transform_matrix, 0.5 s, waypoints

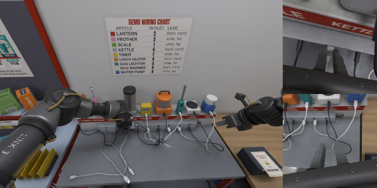R 495 -407 248, 50 12 -86, 24 -97 0, 23. L 636 63 43, 42 0 -91, -1 -100 0, 16. Base. Head -3 36. Camera 134 -5 696, 81 -4 -59, -5 -100 0
right matrix: 0.832 0.239 0.502 0.495 0.204 -0.971 0.123 -0.407 0.517 0.000 -0.856 0.248; gripper: 0.023
left matrix: 0.908 -0.012 0.420 0.636 -0.012 -1.000 -0.002 0.063 0.420 -0.003 -0.908 0.043; gripper: 0.016
base: 0.000 0.000 0.000
head: -0.052 0.628

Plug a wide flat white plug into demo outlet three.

right matrix: 0.833 0.239 0.499 0.498 0.204 -0.971 0.123 -0.407 0.514 -0.001 -0.858 0.247
left matrix: 0.907 -0.012 0.420 0.636 -0.012 -1.000 -0.003 0.063 0.420 -0.002 -0.908 0.043; gripper: 0.027
base: 0.001 0.000 0.000
